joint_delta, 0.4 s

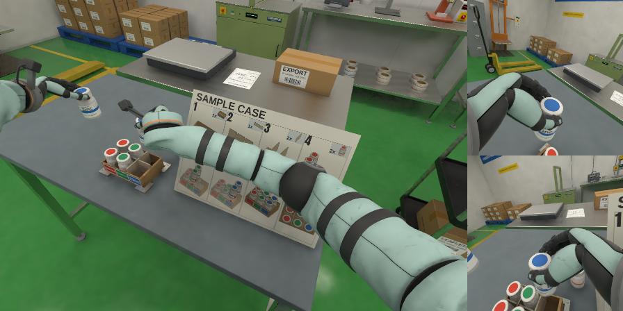R joints 72 18 -49 71 26 -72 149, 710 30 193, 56 61 -55, 74 -67 0, 33, tips 13 15 104, 18 60 105, 4 61 105. L joints 67 32 -16 63 59 -57 82, 768 167 262, 39 -74 -54, -88 -47 0, 33, tips 13 -14 105, 17 -60 105, 3 -60 105. Torso joints 223. Base. Head -18 36. Camera 157 -26 569, 67 -25 -70, -30 -95 5

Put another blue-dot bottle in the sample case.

R463475460439415577537485t502522494i499487497m500492498 L500500500500500500500485t502478495i499513496m500510497
